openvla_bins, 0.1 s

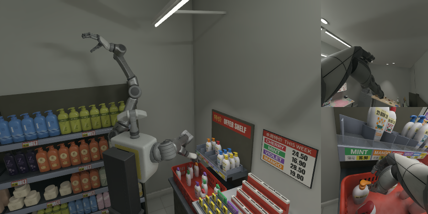R 382 585 1771, 35 80 49, 91 -15 -40, 35, tips 14 25 134, 25 76 135, 6 77 135, -11 43 71. L -524 -461 1193, -96 26 -5, 11 58 81, 104, tips 9 10 133, 25 -112 135, 6 -113 135, -11 -113 131. Base. Camera 1855, -7 -97 -25

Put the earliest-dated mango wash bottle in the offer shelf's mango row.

128 130 130 127 124 127 86 128 128 128 128 128 128 128 128 128 128 128 128 128 128 128 128 128 128 255 128 128 128 128 128 128 128 128 128 128 128 128 128 128 128
